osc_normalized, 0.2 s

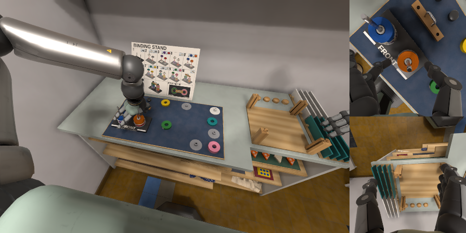R 473 -504 240, 0 0 -100, 0 100 0, 126, tips 0 -75 145, 23 74 147, 0 74 147, -23 74 147. L 515 284 94, 24 25 -94, 72 -70 0, 69, tips 0 44 145, 23 -101 130, 0 -42 147, -23 -101 130. Base. Head 12 50. Camera 130 14 596, 63 13 -77, 20 -98 0

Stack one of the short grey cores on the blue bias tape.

[0.000, 0.000, 0.000, 0.000, 0.000, 0.000, -1.00, 0.000, 0.000, 0.000, 0.000, 0.000, 0.000, 0.000, 0.000, 0.000, 0.000, 0.000, 0.000, 0.002, 0.001, 0.040, 0.000, 0.000, 0.000, -0.02, 0.000, -0.017, 0.000, 0.000, 0.000, 0.000, 0.000, 0.026, 0.000, 0.000, -0.005, -0.006, 0.000, 0.000, 0.000, 0.000, 0.000]
